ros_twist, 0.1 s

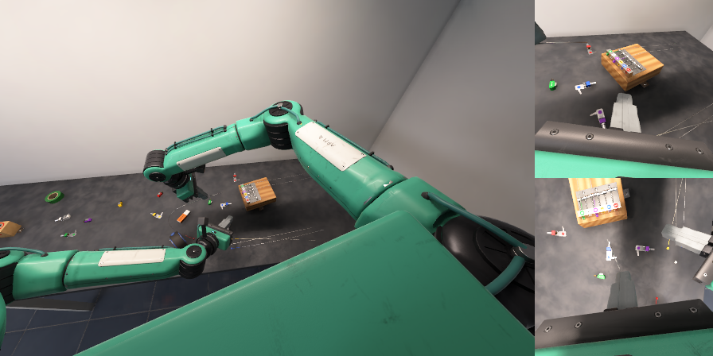R 557 56 180, -1 -34 -94, -100 3 0, 0. L 460 -6 114, 65 -60 -47, -68 -73 0, 0. Base. Head -22 51. Camera 127 -27 754, 57 -24 -78, -38 -93 0

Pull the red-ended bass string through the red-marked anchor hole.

right_twist: {linear: {x: -0.006, y: -0.116, z: -0.156}, angular: {x: -0.02, y: 0.01, z: 0.00}}
right_gripper: {position: 0.000}
left_twist: {linear: {x: 0.000, y: 0.000, z: 0.000}, angular: {x: 0.00, y: 0.00, z: 0.00}}
left_gripper: {position: 0.000}
cmd_vel: {linear: {x: 0.000, y: 0.000}, angular: {z: 0.00}}
head: {pan: 0.00, tilt: 0.00}
